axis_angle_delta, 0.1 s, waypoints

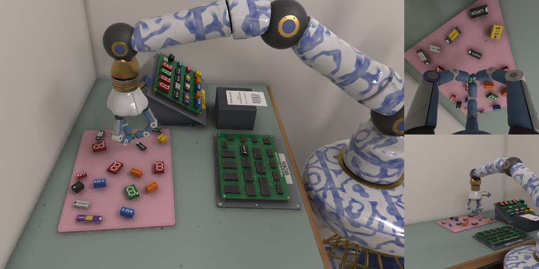R 674 -27 62, 1 0 -100, -62 79 0, 14, tips 0 -13 133, 15 9 133, -12 9 133. Base. Camera 524 604 594, -3 -78 -63, -100 0 6

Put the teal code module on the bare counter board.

position: -8.0 -1.8 2.1; rotation: 0.03 0.01 -1.00 25.4; gripper: 0.0; thumb: 0.0 0.3 -0.2; index: 0.0 0.0 0.0; middle: 0.2 -0.3 -0.1
base: 0.1 0.0 0.0
